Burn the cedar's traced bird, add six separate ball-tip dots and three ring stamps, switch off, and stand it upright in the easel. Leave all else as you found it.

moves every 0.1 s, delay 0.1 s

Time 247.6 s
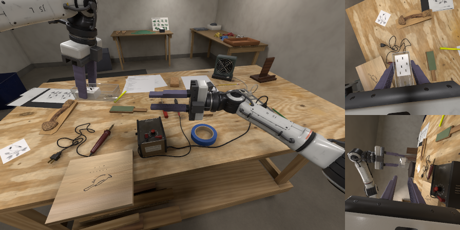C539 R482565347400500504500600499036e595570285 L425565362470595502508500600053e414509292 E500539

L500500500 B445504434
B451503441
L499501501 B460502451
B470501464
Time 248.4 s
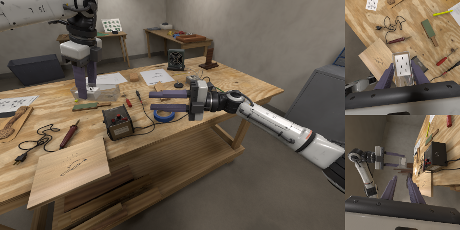C539 R482565347400500504500600499036e595570284 L425566361470595502508500600053e413509291 E500539

L498498496 B459499538
R499497495 L498496495501500499500 B449498546
R499499498 B446497549
B451497546
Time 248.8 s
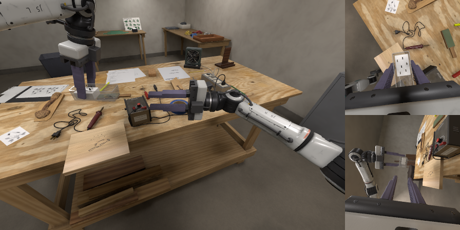C539 R482565347400500503500600500036e595571286 L424565361471596503508500600053e413509292 E500539

B461498536
L502500501 B476500522
R502501503 L502501502499500501500 B492500508
R502502504 L502502503
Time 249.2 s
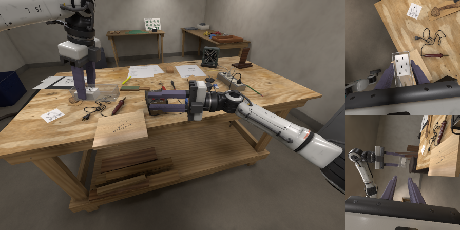C539 R482565347400500504500600500036e595571286 L425565362471596503508499600053e413509293 E500539

hold
hold
hold
hold
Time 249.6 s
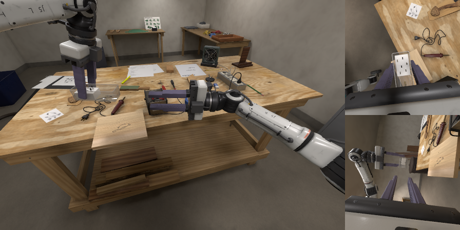C539 R482565347400500503500600500036e595571286 L425565361470595502508500600053e414509292 E500539

L500500501
hold
hold
hold
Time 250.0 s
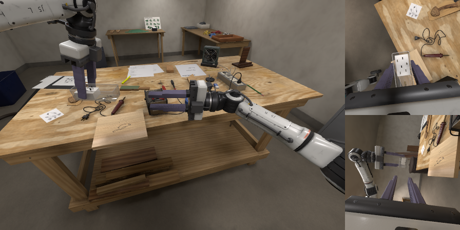C539 R482565347400500503500600500036e595571286 L425565361470596502508500600053e414509292 E500539

R500515501500506500512
R500531503500512500500
R500545503500516500500
R500553503500519500500
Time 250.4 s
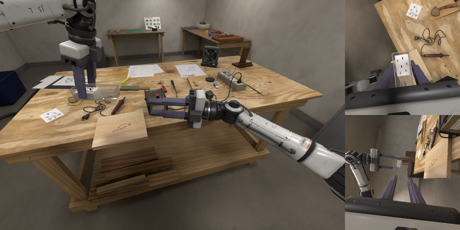C539 R482577348402500519500600500036e598578280 L425565361470596502508500600053e414509292 E500539

R499558503500519500500
R500559503500517500500
R500558502500514500500
R500554501500512500500
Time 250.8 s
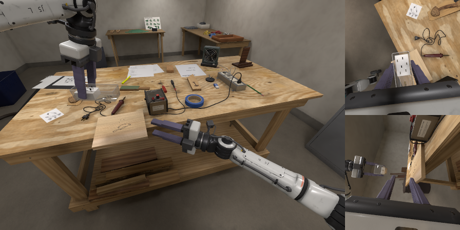C539 R482602349410500543500600500048e594595266 L425565361470596502508500600053e414509292 E500539

R500545500500508500500
R500533500500505500500
R500518500
hold
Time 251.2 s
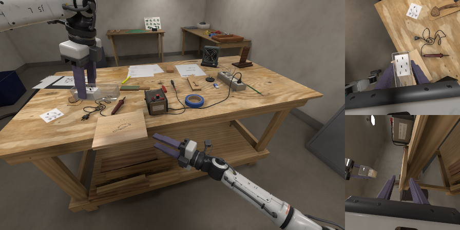C539 R482617349414500551500600500048e586605257 L425565361470596502508500600053e414509292 E500539

hold
hold
hold
hold
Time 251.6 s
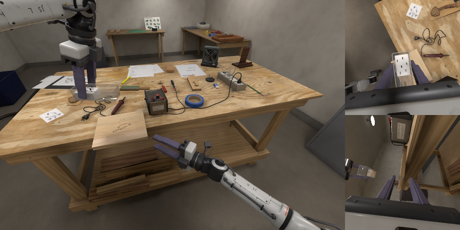C539 R482617349414500551500600500048e586605257 L425565361470596502508500600053e414509292 E500539

hold
R500499501
hold
hold
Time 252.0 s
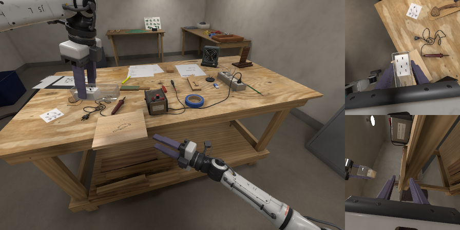C539 R482617350414500551500600500048e586605258 L425565361470596502508500600053e414509292 E500539

hold
R493500504
R485500509
R478500513
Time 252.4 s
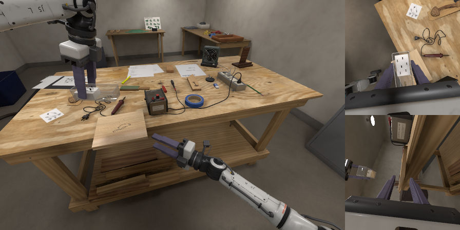C539 R479617352414500551500600500048e583605260 L425565361470595502508500600053e414509292 E500539

R474501514
R473500514
R476500513
R482500511
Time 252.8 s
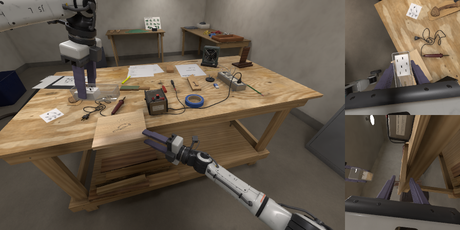C539 R467617358414500550500600500048e572604266 L425565361470595502508500600053e414509292 E500539

R488500507
R494501503
hold
hold
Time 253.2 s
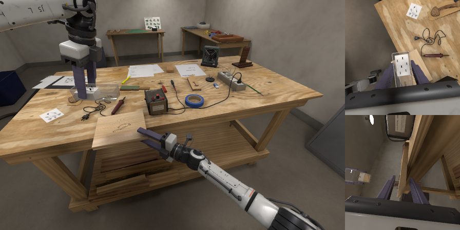C539 R464617360414500551500600500048e568604268 L425565361470596502508500600053e414509292 E500539

hold
hold
hold
R501500501
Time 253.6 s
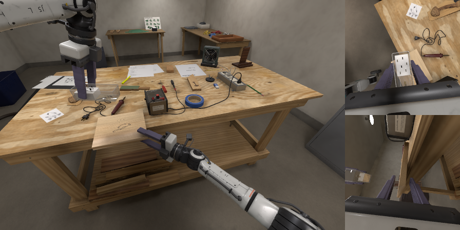C539 R464617360414500551500600500048e569604268 L425565361470596502508500600053e414509292 E500539

hold
hold
hold
R500500500500500500460
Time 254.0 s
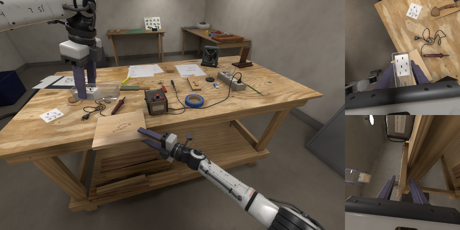C539 R464617360414500551500600500048e569604268 L425565361470596502508500600053e414509292 E500539

R500500500500500500460
R500500500500500500460
R500500500500500500460
R500500500500500500480
